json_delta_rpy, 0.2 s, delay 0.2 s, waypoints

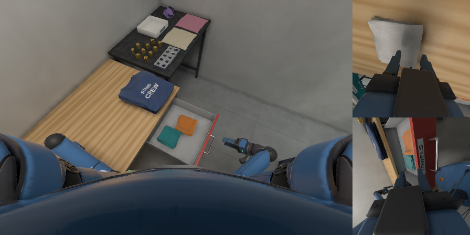R 343 -304 861, 46 70 -55, -26 -49 -83, 34. L 241 542 872, -13 7 -99, 86 -49 -14, 54. Base. Head 0 63. Camera 94 0 1672, 46 0 -89, 0 -100 0

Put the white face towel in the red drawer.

{"right": {"position": {"x": 0.0, "y": -0.1, "z": 0.0}, "rotation": {"roll": -0.3, "pitch": -0.2, "yaw": 0.1}}, "left": {"position": {"x": -0.6, "y": -0.2, "z": -19.1}, "rotation": {"roll": 0.0, "pitch": -0.1, "yaw": -0.2}}, "base": {"forward": -0.1, "left": 0.2, "turn_left": -0.1}, "head": {"pan": 0.2, "tilt": 0.1}}
